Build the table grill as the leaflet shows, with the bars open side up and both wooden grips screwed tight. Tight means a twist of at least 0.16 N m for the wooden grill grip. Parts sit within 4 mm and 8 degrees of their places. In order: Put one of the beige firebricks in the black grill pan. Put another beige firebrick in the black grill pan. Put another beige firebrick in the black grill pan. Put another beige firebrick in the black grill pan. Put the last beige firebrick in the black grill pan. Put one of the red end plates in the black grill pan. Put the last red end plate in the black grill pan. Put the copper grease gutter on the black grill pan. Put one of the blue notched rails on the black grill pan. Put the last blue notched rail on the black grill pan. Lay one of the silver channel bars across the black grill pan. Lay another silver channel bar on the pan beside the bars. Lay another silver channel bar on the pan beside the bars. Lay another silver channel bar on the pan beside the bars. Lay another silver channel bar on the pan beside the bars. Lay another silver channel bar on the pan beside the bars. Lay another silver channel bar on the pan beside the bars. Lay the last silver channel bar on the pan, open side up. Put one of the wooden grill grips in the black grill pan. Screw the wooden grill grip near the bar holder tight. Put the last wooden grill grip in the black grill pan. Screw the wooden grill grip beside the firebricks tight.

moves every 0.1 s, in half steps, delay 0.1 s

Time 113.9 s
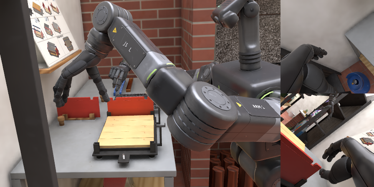C518 R462594567467570437495432427024t515527625i524566625m507567625r490541566l479539560e543596588 L456558421505600504599496490096t515512623i521394624m504394625r487393622l472396602e521549362

R475500517470496491500
R487500509484498495500
hold
hold
R502498497
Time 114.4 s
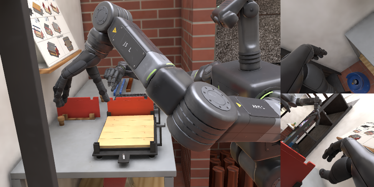C518 R458594569471561426493422438024t515527625i524566625m507567625r490541566l479539560e534597584 L456558421505600504599496490096t515512623i521394624m504394625r487393622l472396602e521548362

hold
B500499501
B498493503
B496483507
B493472511
B491462515
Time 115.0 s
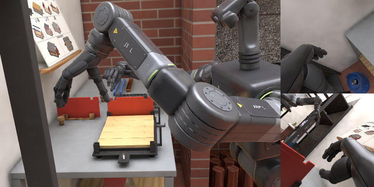C518 R457594571472562426494423437024t515527625i524566625m507567625r490541566l479539560e533597590 L457558422505600504600496491096t515512623i521394624m504394625r487393622l472396602e523548368

B489454518
B488448521
B487444522
B487444523
B488446522
